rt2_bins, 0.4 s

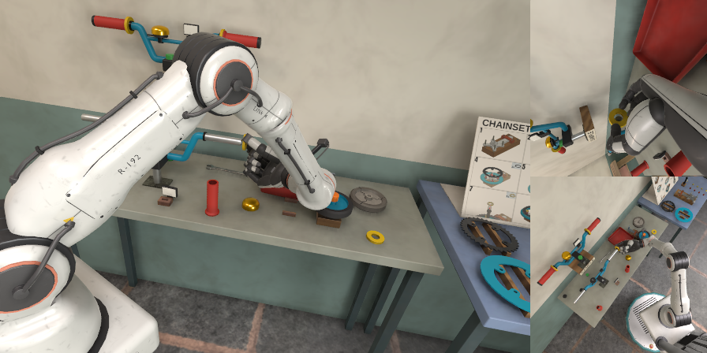R 687 92 968, -9 94 33, 66 30 -69, 24, tips 23 34 155, 24 97 156, 9 62 99, -14 58 89, -30 56 80. Base. Camera -29 -403 1377, 74 42 -52, 54 -83 10

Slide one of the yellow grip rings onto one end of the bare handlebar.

0 125 134 128 128 128 128 237 128 128 128 128 128 128 128 128 128 128 128 128 128 128 128 128 128 128
